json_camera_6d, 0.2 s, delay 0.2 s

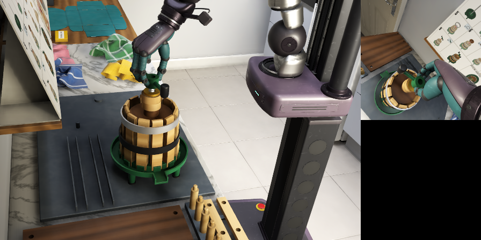R -72 -105 1077, -5 83 55, -81 29 -51, 24, tips 15 25 124, 23 65 125, 6 63 125, -9 40 63, -20 38 54. Base. Camera 791, 7 -84 -54
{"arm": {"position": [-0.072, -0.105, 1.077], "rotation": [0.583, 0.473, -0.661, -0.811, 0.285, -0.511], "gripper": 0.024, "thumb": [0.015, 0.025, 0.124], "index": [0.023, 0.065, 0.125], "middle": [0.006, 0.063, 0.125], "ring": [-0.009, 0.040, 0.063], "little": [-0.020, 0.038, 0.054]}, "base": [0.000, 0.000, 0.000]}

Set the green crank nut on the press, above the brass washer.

{"arm": {"position": [-0.071, -0.105, 1.078], "rotation": [-0.021, 0.538, -0.843, -0.998, -0.061, -0.014], "gripper": 0.009, "thumb": [0.017, 0.049, 0.117], "index": [0.022, 0.054, 0.122], "middle": [0.005, 0.052, 0.120], "ring": [-0.010, 0.040, 0.064], "little": [-0.020, 0.038, 0.054]}, "base": [0.000, 0.000, 0.000]}
